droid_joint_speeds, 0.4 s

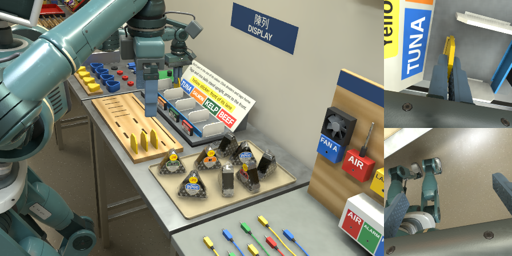R joints 165 58 -125 99 -49 115 -142, 324 -331 412, 0 0 -100, 0 -100 0, 110. L joints 83 42 -77 32 81 -90 -86, 582 499 78, 0 0 -100, -96 -26 0, 4. Torso joints 386. Base. Camera 229 -979 725, 24 83 -50, 97 -25 7

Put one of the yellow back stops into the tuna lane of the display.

[0.00, 0.00, 0.00, 0.00, 0.00, 0.00, 0.00, 0.00, -0.04, -0.02, 0.01, -0.04, 0.00, 0.04, -0.02, 1.00, 0.000, 0.000, 0.000, 0.000]
